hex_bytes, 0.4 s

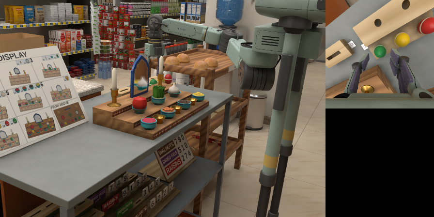R -25 388 1709, 0 100 0, 86 0 51, 55. Base. Camera 475, 2 31 95, 100 -5 0

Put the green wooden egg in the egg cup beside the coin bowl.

8068039D98008008008A2800800800
